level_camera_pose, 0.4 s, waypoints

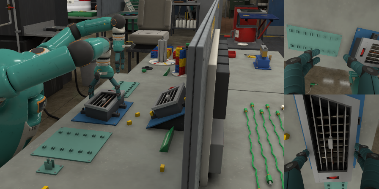R -166 485 1399, 1 100 1, -97 1 23, 113, tips 0 -66 146, 12 64 147, -12 64 147. L -116 411 1622, 0 100 0, -10 0 -99, 60, tips 0 39 145, 12 -38 147, -12 -38 147. Base. Camera 554, 0 32 95, 100 0 0
R458621600501600501403501523113t500500500i500500500m500500500 L471603655500600500490500401060t500500500i500500500m500500500 B500500500

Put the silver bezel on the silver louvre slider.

R458623600501600501403501523098t500550498i500461500m500462500
